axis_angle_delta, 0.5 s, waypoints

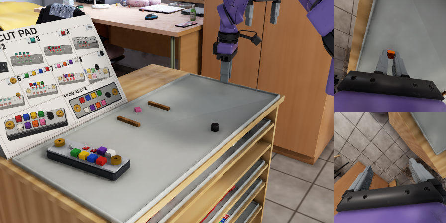R 500 -241 207, 0 0 -100, 50 87 0, 94. L 491 -1 61, 1 0 -100, -32 95 -1, 17. Base. Camera -89 970 469, 59 -68 -43, -76 -65 -1

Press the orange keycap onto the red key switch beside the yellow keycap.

right position: 0.0 0.0 0.0; rotation: -0.94 -0.35 0.00 0.1
left position: 0.4 19.2 4.0; rotation: -0.08 0.19 -0.98 2.2; gripper: 0.0
